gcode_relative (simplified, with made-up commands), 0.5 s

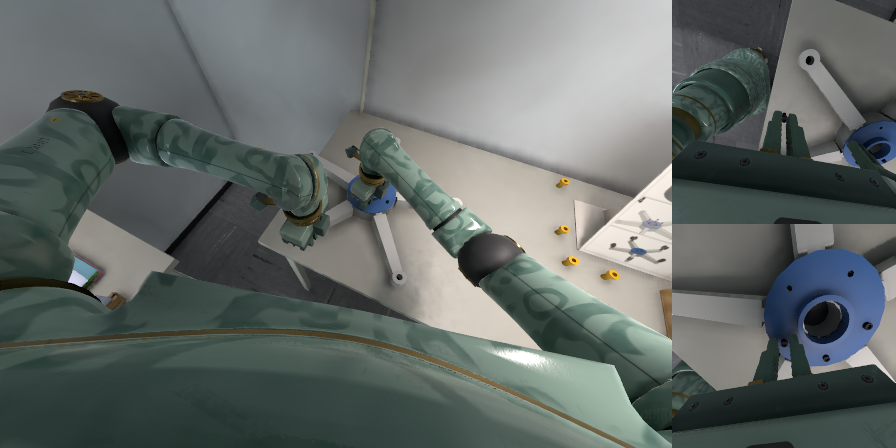R 479 -6 67, 0 1 -100, 87 -50 -1, 16. L 310 109 141, 0 0 -100, 97 -23 0, 8. Base. Camera 114 12 617, 45 9 -89, 19 -98 0

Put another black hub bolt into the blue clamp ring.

T1 G91 G1 X-0.1 Y-0.9 Z-0.7 A-0.7 B-0.5 C62.6 S16.2
T2 G91 G1 X0.0 Y0.0 Z0.0 A0.0 B0.0 C0.0 S0.0
